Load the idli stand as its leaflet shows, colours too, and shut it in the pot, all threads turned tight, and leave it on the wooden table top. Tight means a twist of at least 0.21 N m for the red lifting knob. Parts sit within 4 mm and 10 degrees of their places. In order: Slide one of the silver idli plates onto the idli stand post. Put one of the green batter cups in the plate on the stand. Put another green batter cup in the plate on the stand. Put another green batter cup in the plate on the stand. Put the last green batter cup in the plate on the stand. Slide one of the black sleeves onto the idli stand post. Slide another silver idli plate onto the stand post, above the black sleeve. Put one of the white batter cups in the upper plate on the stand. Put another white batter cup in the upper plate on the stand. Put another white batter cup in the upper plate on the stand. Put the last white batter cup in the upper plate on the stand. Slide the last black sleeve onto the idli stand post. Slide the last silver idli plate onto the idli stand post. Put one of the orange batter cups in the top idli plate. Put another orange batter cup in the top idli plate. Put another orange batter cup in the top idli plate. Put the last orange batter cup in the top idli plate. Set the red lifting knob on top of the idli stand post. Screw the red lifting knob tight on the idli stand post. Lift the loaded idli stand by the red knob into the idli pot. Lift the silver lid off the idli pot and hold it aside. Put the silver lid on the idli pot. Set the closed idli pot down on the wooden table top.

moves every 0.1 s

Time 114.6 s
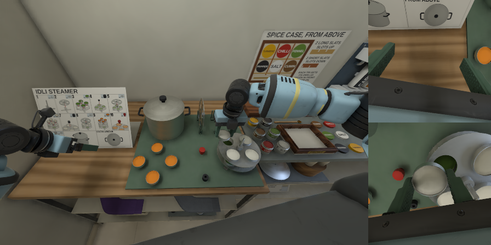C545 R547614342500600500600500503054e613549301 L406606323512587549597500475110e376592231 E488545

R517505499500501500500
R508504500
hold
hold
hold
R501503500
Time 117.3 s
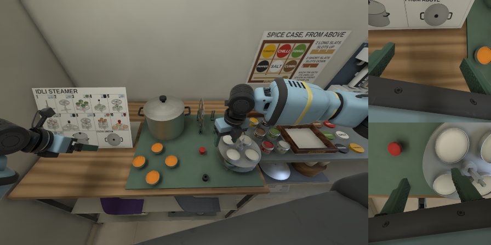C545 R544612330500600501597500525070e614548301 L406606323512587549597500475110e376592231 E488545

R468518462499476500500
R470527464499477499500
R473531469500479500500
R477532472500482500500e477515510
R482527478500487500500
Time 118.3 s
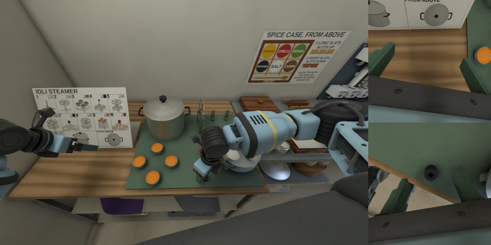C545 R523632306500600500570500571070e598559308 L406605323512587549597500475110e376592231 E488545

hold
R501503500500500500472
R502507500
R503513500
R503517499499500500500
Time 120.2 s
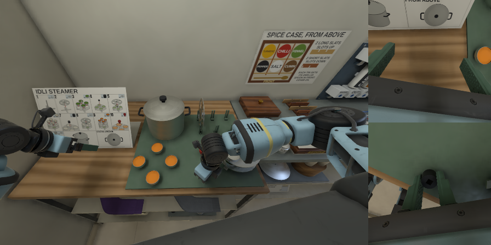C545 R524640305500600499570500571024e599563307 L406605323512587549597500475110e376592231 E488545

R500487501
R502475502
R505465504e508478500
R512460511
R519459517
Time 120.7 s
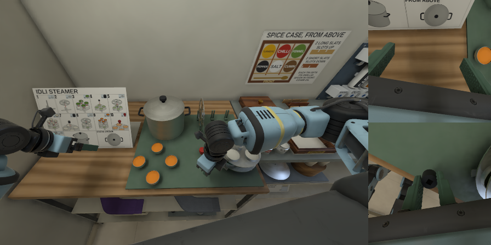C545 R527625308500600500570500571024e603555307 L406606324512586549597500475110e377592231 E488545

R523460520
R524462521
R526465524
R529470527
R533476529e521487485
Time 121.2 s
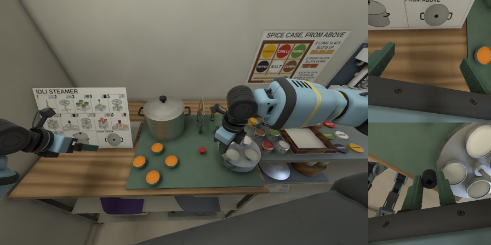C545 R541606321500600500570500571024e615545300 L406606324512586549597500475110e377592231 E488545

R535483530e519490485
R534488530500501500500
R529492527
R521498519
R513500511
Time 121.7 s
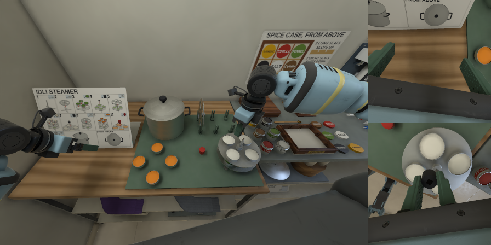C545 R556600334500600499571501571024e622543294 L406606324512587549597500475110e376592231 E488545

R506501505
R502500502
R500500500
hold
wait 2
R503501497
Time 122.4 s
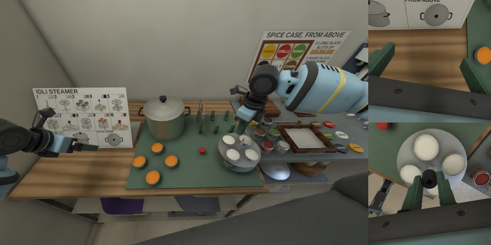C545 R558600336500600499571500571024e623543293 L406606324512587549597500475110e376592231 E488545

R506502494
R509505491
R511507489500501499500
R508509492
R503510497
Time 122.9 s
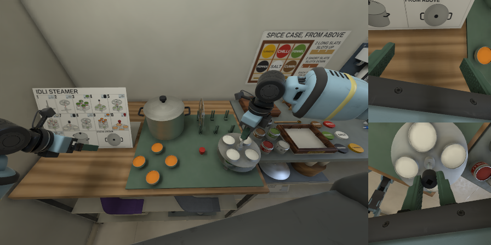C545 R562603332501600500571500570024e627544289 L406606324512587549597500475110e376592231 E488545

R501509500
R500506500
R500503500
hold
hold
hold
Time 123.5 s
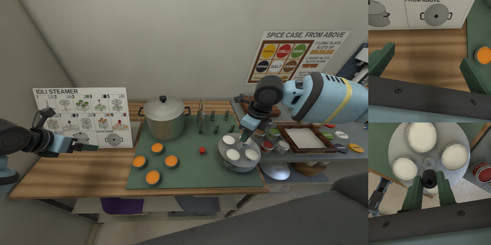C545 R563606332501600499571500570024e627545289 L406606324512587549597500475110e376592231 E488545

R500504500
R500510500
R500519500
R500524501501500500500
R500522501e499504501
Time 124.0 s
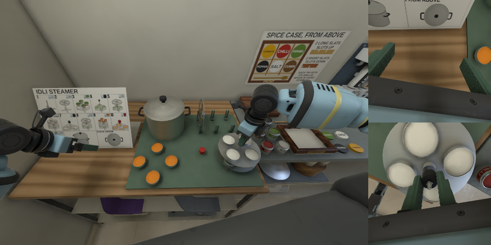C545 R563614332501600500571499570024e626548290 L406606324512587549597500475110e376592231 E488545

R501515500
R500507500
R500503500
hold
hold
R500501501500500500522
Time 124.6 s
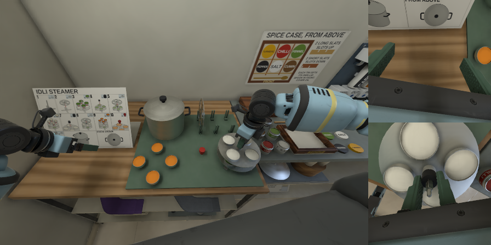C545 R563617332501600500571499570025e626549290 L406606324512587549597500475110e376592231 E488545

hold
R500500500
hold
R500496500500498500500
R500491500500496500500
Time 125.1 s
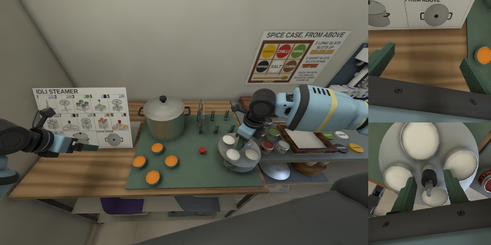C545 R563616332501600500570499572046e626548290 L406606324512587549597500475110e376592231 E488545

R500481500500492500500
R500469500500486500500
R497465506502481503500
R492471515505480508500
R488480524508481512500
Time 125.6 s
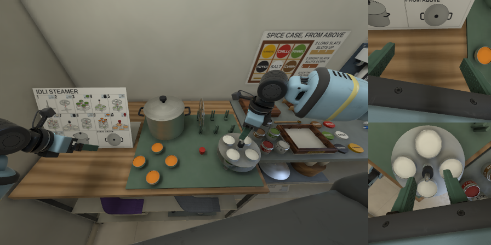C545 R560601336493600505546499589046e627545289 L406606324512586549597500475110e377592232 E488545

R485490530510483515500
R484496533510484517500e502503498
R483499534511485518500e500504500
R482502535513486518500
R482506535513486517500
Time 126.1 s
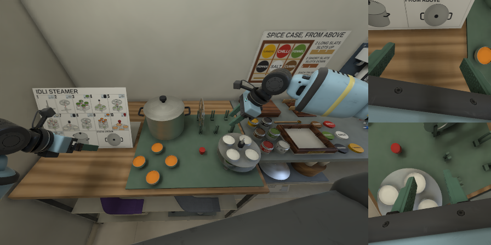C545 R552600352463591516522492597046e628547288 L406606324512587549597500475110e376592231 E488545

R482511536514486517500
R482515538516487517500
R482519539516488516500
R481523538516488515500
R479526536514490513500
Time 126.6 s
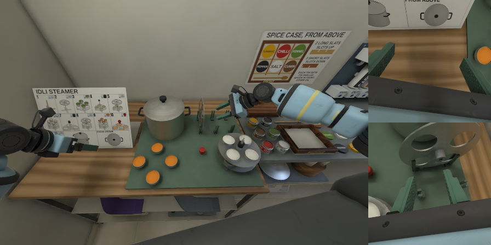C545 R541610374431568525501467594046e620559294 L406606324512587549597500475110e376592231 E488545

R479526531511494510500e472528515
R481522523508496507500
R487516514505498504500
R493510507
R498504503
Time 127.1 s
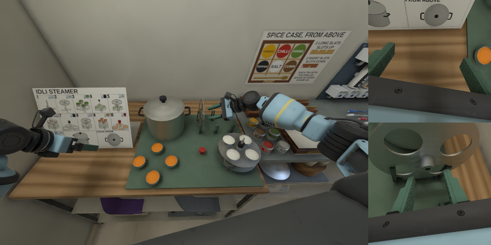C545 R534618383424559527500457590046e609570299 L406606324512587549597500475110e376592231 E488545

hold
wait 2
R496502500500500500494
R492504501
R487507502
R485508502500499499500
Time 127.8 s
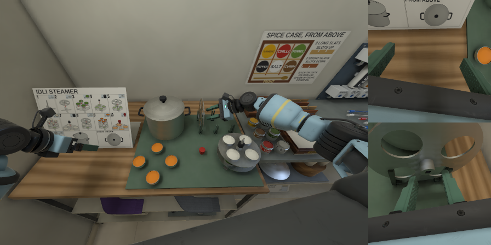C545 R531620383424559527500457591040e607571301 L406606324512587549597500475110e376592231 E488545

R486506501
R490503501
R495501500
hold
hold
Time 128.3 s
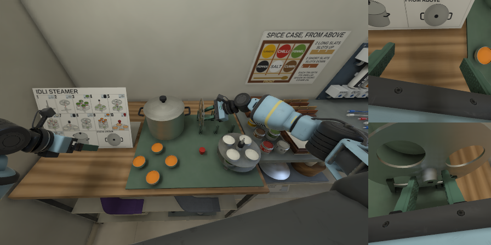C545 R527622384424559527499457591040e604572302 L406606324512587549597500475110e376592231 E488545

hold
R499500500500500500460
hold
R499500500
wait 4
R500494500
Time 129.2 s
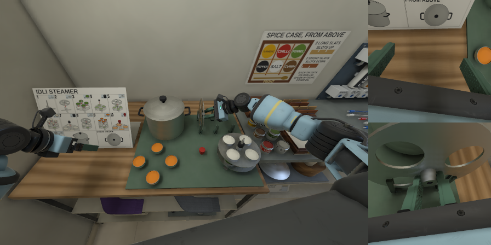C545 R526621384424559527499457591024e603572302 L406606324512587549597500475110e376592231 E488545

R500486500
R500473500e508484502
R502464499500500500500e510479502
R506462496500500495500e513473500
R511465491500500488500
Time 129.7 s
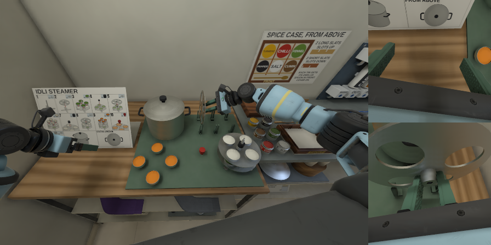C545 R527607383426561527498457590024e608563302 L406605323512586549597500475110e376592231 E488545

R519474485500499480500
R522480481500499476500
R522486479500500474500
R521489479500500473500
R518491478500500473500e498473501
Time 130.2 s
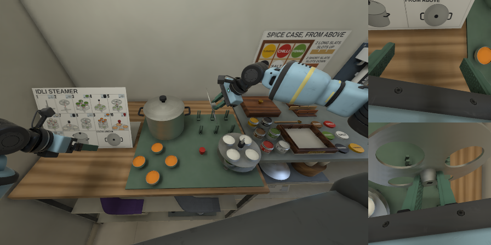C545 R538597373459587527479462590024e613546301 L406605323512587549597500475110e376592231 E488545

R516491478500500473500
R513492478500500473500
R512496477500500472500
R511497477500500472500
R510499476500500473500e479484510
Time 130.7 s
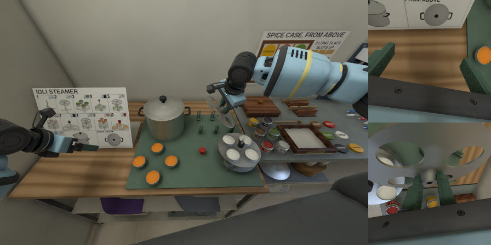C545 R546594361506596528464475590024e608536304 L406606324512587549597500475110e377592231 E488545

R509502474500500473500e476486511
R510505473500500473500e476492511
R511510471500500472500e473496512
R511512472500500474500
R508511478500500480500
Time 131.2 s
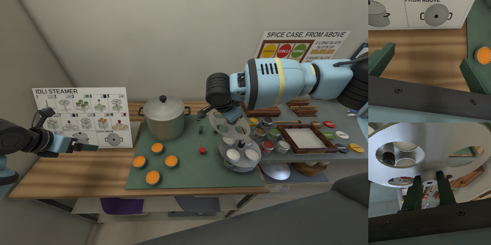C545 R552597347550581530457494590024e596531309 L406605323512587549597500475110e376592231 E488545

R505508484499500487500e482498506
R503505491499500493500e489495503
hold
hold
hold
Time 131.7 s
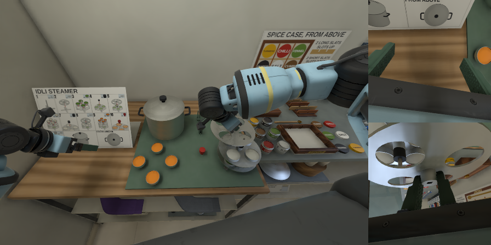C545 R554599343560574529456500590024e591530311 L406605323512587549597500475110e376592231 E488545

R503500497
R507500493
R514500487501500500500
R519501483
R520502481
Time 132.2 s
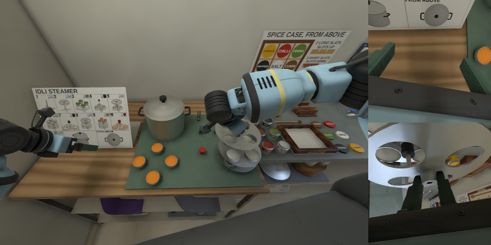C545 R559599338560574530456499590024e597530308 L406605323512587549597500475110e376592231 E488545

R519504482
R512507489500500499500
R505510496
R500509499
R499506500
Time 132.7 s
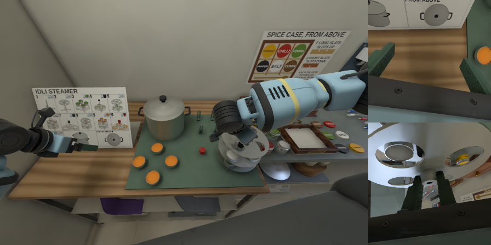C545 R564603333560574530456499590024e602533306 L406605323512587549597500475110e376592231 E488545

R500503500
hold
hold
hold
R499503500
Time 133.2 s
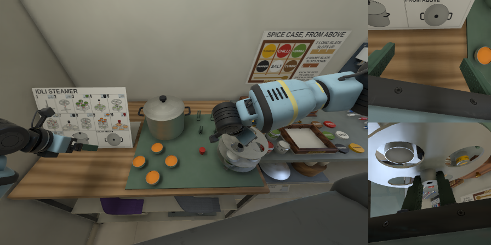C545 R564604333560574530456499590024e602533307 L406605323512587549597500475110e376592231 E488545

R500507500
R500510500
R500511500
R500510501
R500508501
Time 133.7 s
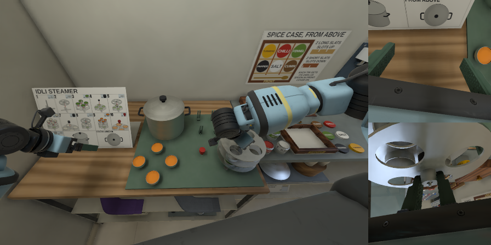C545 R564609333560574530456500590024e601536308 L406605323512587549597500475110e376592231 E488545

Re497499501
R500501501501500500500
hold
hold
R499500501500500500540
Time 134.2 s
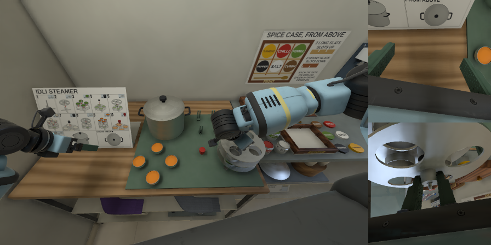C545 R564610333560574530456499590024e601536308 L406605323512587549597500475110e376592231 E488545

R499500501500500500540
R500501500500500500540
hold
hold
hold
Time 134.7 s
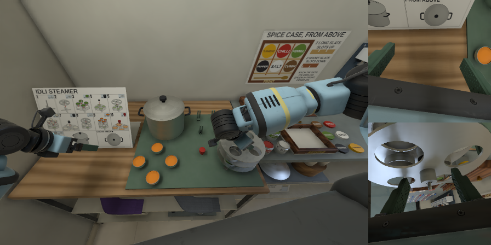C545 R564610333560574530456499590069e600536308 L406605323512587549597500475110e376592231 E488545

R498497499
R494492497
R485486494501503502500
R475482491502507504500e482491506
R469484491504513507500e476485507
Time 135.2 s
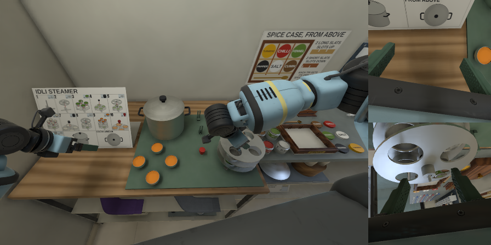C545 R556604330559576528463495593069e596533309 L406605323512587549597500475110e376592231 E488545

R469492493506519510500e478489506
R469499494507522512500e481498506
R470503495507523512500
R471504496507524513500
R470504497508524513500
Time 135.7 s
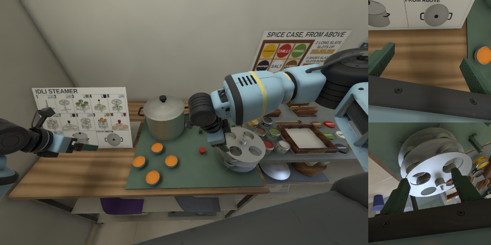C545 R540604327550585515507478597069e587532313 L406605323512586549597500475110e376592231 E488545

R471507496508523513500
R471509496508522512500
R470510497507523513500
R470512498507523513500
R471513498508523513500e491509502
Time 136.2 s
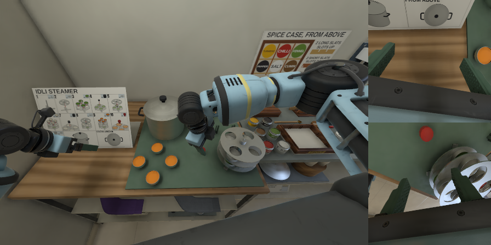C545 R525609326536593510548473583069e581538315 L406605323512587549597500475110e376592231 E488545

R471514498508523512500e490509502
R471514498507523512500e492516502
R471516498507523513500e493520502
R471515499508523513500
R471515499508523513500
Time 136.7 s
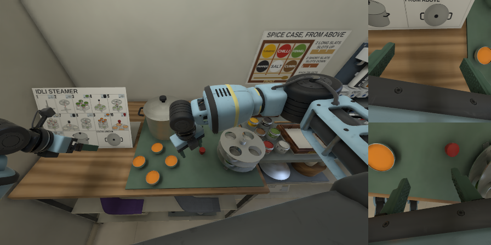C545 R508618325516598513586480546069e575546316 L406605323512587549597500475110e376592231 E488545

R471515499508523513500
R471515499508523513500
R470515499508522512500
R468517498507520511500
R471516499505515509500
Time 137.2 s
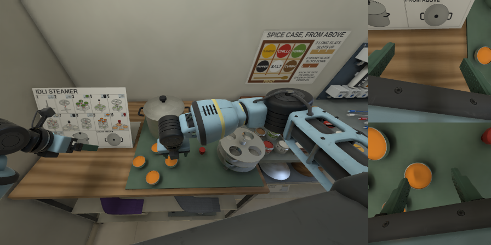C545 R491626324501597522600497506069e567555316 L406605323512587549597500475110e376592231 E488545

R479512499503509505500
R488507500e488503499
R495503499
R499500500
hold
hold
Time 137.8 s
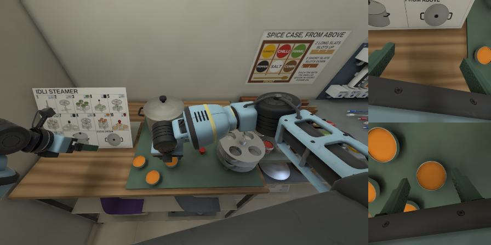C545 R487629324500597524600500501069e562558315 L406606324512587549597500475110e376592231 E488545

R500503500
R501507500
R501512500
R501515501
R501514500
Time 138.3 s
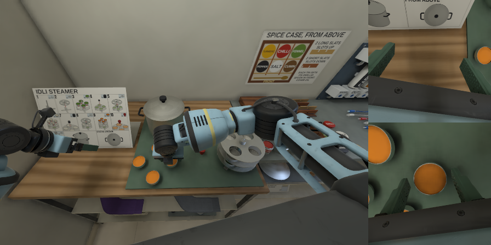C545 R487634324500597524600500501069e562561315 L406606324512587549597500475110e376592231 E488545

R500509500
R500504500
hold
hold
hold
R500501500500500500460
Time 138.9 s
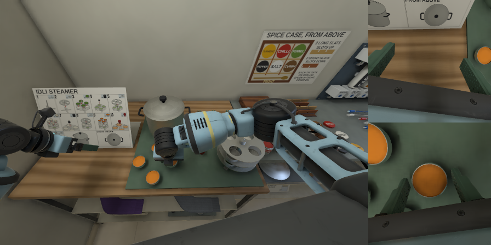C545 R487636324500597524600500501069e562563315 L406606324512587549597500475110e376592231 E488545

R500501500500500500460
R500501500500500500460
R500500500500500500460
R500500500500500500490
R500500500500500500490
R500500500500500500490
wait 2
R500494500
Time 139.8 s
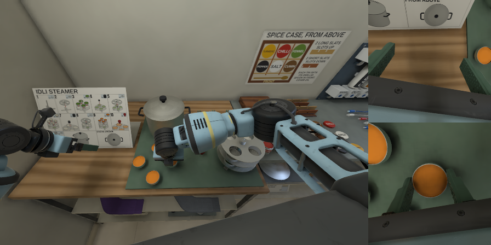C545 R487636324500597524600500501054e562563315 L406606324512587549597500475110e376592231 E488545

R500486500
R501474500e504483503
R505465500e508478504
R519465499e522478503
R534470497e535481501
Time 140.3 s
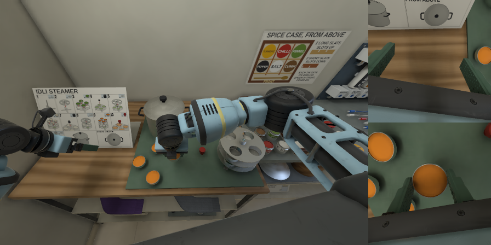C545 R493621323500597524600500502054e567554316 L406606324512586549597500475110e377592231 E488545

R542472497e544482498
R545475497e546484495
R547476497e548485491
R547477497e549486487
R547477498500500500500e548486483
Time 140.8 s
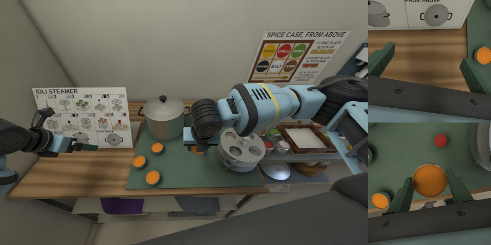C545 R517607322499597524600500502054e592546312 L406605323512586549597500475110e376592231 E488545

R548479498e549488479
R549485498e549493475
R551490499e549496470
R552496500e549500465
R552499501e544502462
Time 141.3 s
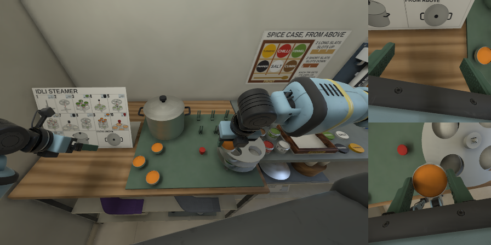C545 R542601321499597524600500502054e619542297 L406605323512586549597500475110e376592231 E488545

R552502501e543503458
R552504502e538504456
R548505504
R542506505
R530506504
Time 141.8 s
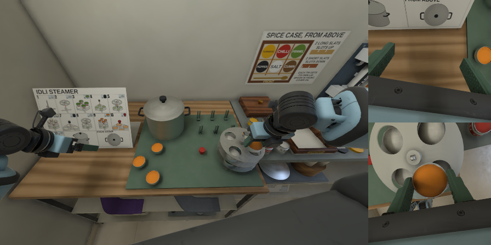C545 R569604323500597524600500501054e637545275 L406606324512587549597500475110e376592231 E488545

R518503503
R508501502
R502500501
hold
R500500500
R500501500
R500504499
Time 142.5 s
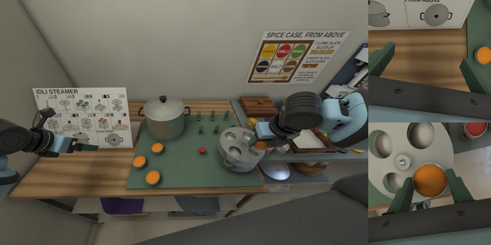C545 R573605324500597524600500502054e639545271 L406606324512587549597500475110e376592231 E488545

R499507499
R499511499
R499514499
R500512499
R500508500
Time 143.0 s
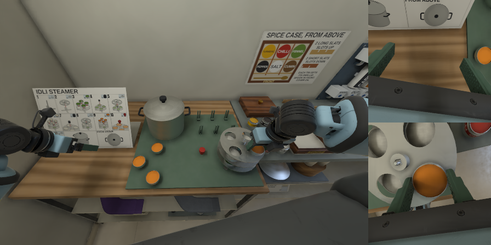C545 R572611323500597524600500502054e639547271 L406606324512587549597500475110e376592231 E488545

R500505500
hold
hold
R500500500500500500515
hold
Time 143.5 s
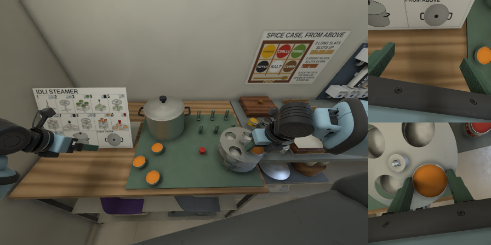C545 R572612323500597524600500502054e639547272 L406606324512587549597500475110e376592231 E488545

hold
hold
R500499500
R500493500
R498486500
